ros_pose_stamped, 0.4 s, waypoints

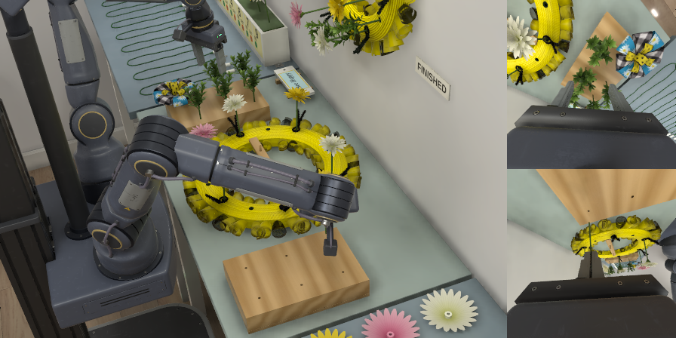R 462 -366 158, 20 69 -69, -96 28 0, 2. L 399 247 192, 9 7 -99, -52 85 1, 66. Base. Camera 59 -1426 1136, 19 77 -61, 94 -31 -10
right_pose: {position: {x: 0.4618, y: -0.3664, z: 0.1582}, orientation: {x: -0.552, y: 0.736, z: 0.238, w: 0.312}}
right_gripper: {position: 0.0015}
left_pose: {position: {x: 0.3990, y: 0.2471, z: 0.1916}, orientation: {x: -0.269, y: 0.961, z: 0.022, w: 0.051}}
left_gripper: {position: 0.0662}
base: {forward: 0.0000, left: 0.0000, turn_left: 0.000}

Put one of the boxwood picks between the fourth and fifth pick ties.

right_pose: {position: {x: 0.4302, y: -0.2221, z: 0.1468}, orientation: {x: -0.590, y: 0.700, z: 0.263, w: 0.304}}
right_gripper: {position: 0.0004}
left_pose: {position: {x: 0.4183, y: 0.2351, z: 0.1757}, orientation: {x: -0.332, y: 0.941, z: 0.021, w: 0.064}}
